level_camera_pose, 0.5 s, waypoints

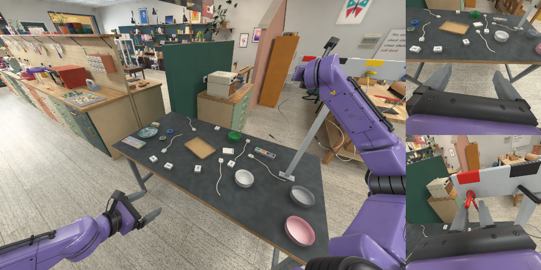R 409 132 588, 39 23 89, 92 0 -40, 26. L -207 523 266, 49 53 70, 78 9 -62, 94. Base. Camera 753, 0 59 80, 100 0 0
R602533397539523589592500460026 L448631316549553570578509438094 B500500500

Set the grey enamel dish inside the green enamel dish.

R595536377539528588591500459026
